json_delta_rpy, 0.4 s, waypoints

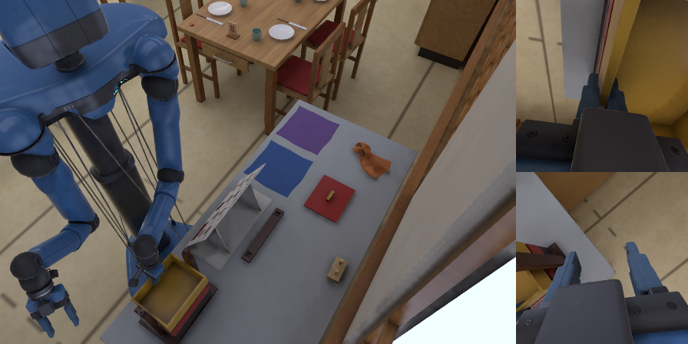R 373 -447 371, 56 -19 -81, -32 -95 0, 61. L 369 -167 194, 3 -15 -99, 98 19 0, 12. Base. Camera 969 -226 1531, -41 41 -82, 71 70 0

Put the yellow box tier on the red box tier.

{"right": {"position": {"x": -0.2, "y": 0.0, "z": 0.1}}, "left": {"position": {"x": -1.6, "y": -0.7, "z": -1.5}, "rotation": {"roll": 0.0, "pitch": -0.3, "yaw": 0.0}, "grip": 0.00}, "base": {"forward": 0.1, "left": 0.0, "turn_left": 0.0}}
